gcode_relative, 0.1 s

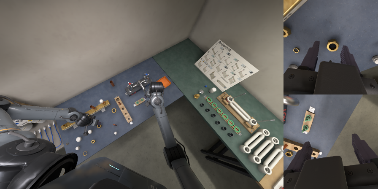R 462 33 231, 0 0 -100, 0 -100 0, 94. L 138 412 72, 0 0 -100, 18 -98 0, 51. Base. Head 22 69. Camera 212 21 943, 34 14 -93, 37 -93 0

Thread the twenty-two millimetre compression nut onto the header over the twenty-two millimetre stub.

T2 G91 G1 X-4.9 Y-3.3 Z-5.8 A0.0 B0.0 C-2.0 S51.4
